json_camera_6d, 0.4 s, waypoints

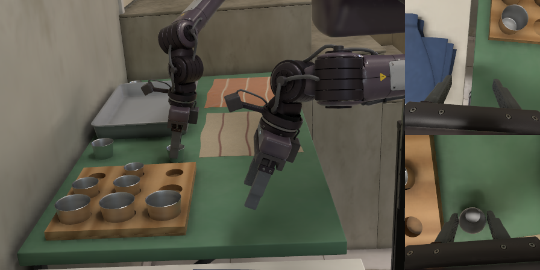R -68 34 1390, -14 92 37, 5 -37 93, 52. L 86 96 967, -32 88 36, 6 -36 93, 75. Base. Camera 556, -8 -93 -36
{"right": {"position": [-0.068, 0.034, 1.390], "rotation": [-0.989, -0.146, -0.003, 0.051, -0.365, 0.930], "gripper": 0.052}, "left": {"position": [0.086, 0.096, 0.967], "rotation": [-0.947, -0.316, -0.060, 0.062, -0.362, 0.930], "gripper": 0.075}, "base": [0.000, 0.000, 0.000]}

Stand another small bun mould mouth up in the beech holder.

{"right": {"position": [-0.069, 0.034, 1.390], "rotation": [-0.990, -0.144, -0.002, 0.051, -0.365, 0.930], "gripper": 0.046}, "left": {"position": [0.086, 0.096, 0.967], "rotation": [-0.947, -0.316, -0.059, 0.062, -0.362, 0.930], "gripper": 0.075}, "base": [0.000, 0.000, 0.000]}
